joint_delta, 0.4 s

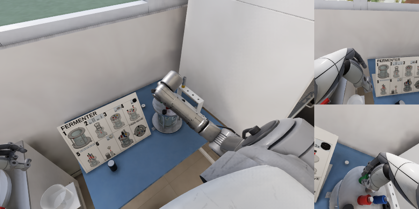R joints 13 29 -9 103 9 -80 37, 618 -412 988, 0 0 -100, 93 -36 0, 10, tips 16 37 134, 26 59 135, 8 66 135, -11 47 60. L joints 50 80 -85 134 4 -42 132, 538 203 1122, 12 -56 -82, -98 -21 0, 18, tips 16 -27 122, 18 -75 123, 7 -47 80, -11 -43 71. Torso joints 921. Base. Head -34 48. Camera 120 -43 1618, 55 -37 -74, -56 -83 0

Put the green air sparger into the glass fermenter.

R500500500500500500500501t500499500i500501500m500501500r500500500 L500500500500500500500499t500500500i500500500m500500500r500499500 B500500500 E500500
